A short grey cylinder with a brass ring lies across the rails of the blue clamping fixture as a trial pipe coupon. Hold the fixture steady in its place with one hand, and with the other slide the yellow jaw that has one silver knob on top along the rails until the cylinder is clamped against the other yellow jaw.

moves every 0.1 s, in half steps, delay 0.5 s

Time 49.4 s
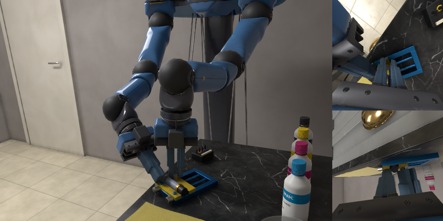C516 R495580387549556433580501560000e480535503 L503581394495600502600505498011e548528460

L500504491494588510500
L500504491494592510500
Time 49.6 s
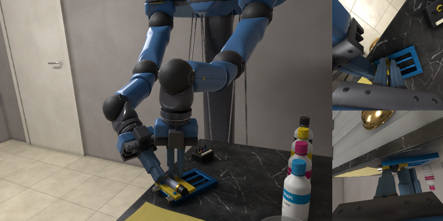C516 R495580387549556433580501560000e480535503 L503581394495600502600506496011e548528460

L502504490494594510500
L502504490495592509500
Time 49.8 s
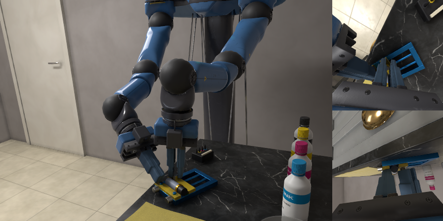C516 R494580387549556433580501560000e480535503 L504581394493600503597507479011e548528460

L502504490495590509500
L500504491495586509500
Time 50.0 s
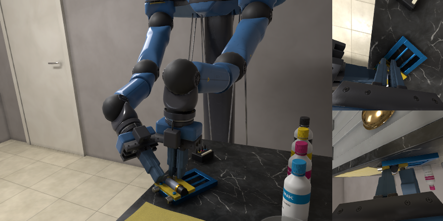C516 R494580387549556433580501560000e480535503 L504581393492600503589509456011e549529460

R500526504 L501504493496568506500
L499502494499546503500
